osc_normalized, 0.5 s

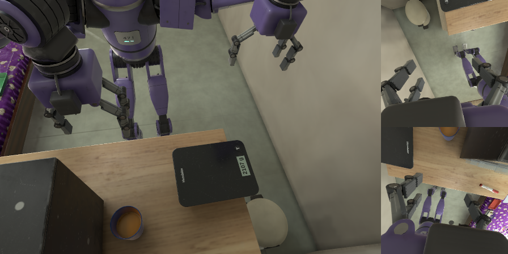R 542 -58 255, 3 3 -100, -1 -100 -3, 110. L 403 351 264, 1 -6 -100, 0 -100 6, 128. Camera 830 75 664, -52 14 -84, 18 98 5

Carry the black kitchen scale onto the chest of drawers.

[0.143, 0.416, -0.288, 0.139, -0.148, -0.007, -0.61, 0.314, -0.118, -0.372, -0.215, -0.030, -0.003, -0.02]
